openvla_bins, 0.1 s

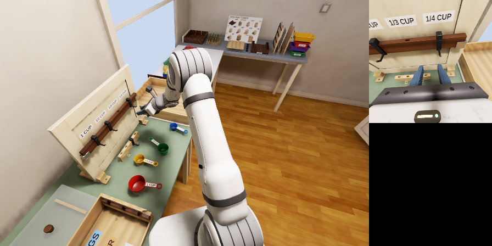R -242 -69 907, -79 21 58, 30 -68 66, 36. Base. Camera 838, 0 -69 -72

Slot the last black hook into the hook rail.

123 148 131 127 129 127 83 128 128 128
